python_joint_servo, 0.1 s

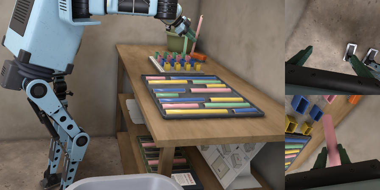R joints 112 41 -99 92 37 -80 -56, 674 -318 1011, 67 -43 -61, 73 56 40, 31. L joints 40 28 -115 48 -161 17 -86, 142 321 378, 1 0 -100, 1 -100 0, 110. Torso joints 448. Base. Camera -475 -1332 1287, 58 72 -39, 80 -60 7
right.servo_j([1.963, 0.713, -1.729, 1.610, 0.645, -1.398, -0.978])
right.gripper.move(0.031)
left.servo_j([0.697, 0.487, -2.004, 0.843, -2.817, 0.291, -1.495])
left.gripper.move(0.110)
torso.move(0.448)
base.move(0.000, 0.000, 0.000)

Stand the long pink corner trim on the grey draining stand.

right.servo_j([2.010, 0.567, -1.800, 1.482, 0.679, -1.324, -1.283])
right.gripper.move(0.001)
left.servo_j([0.697, 0.487, -2.004, 0.842, -2.816, 0.291, -1.494])
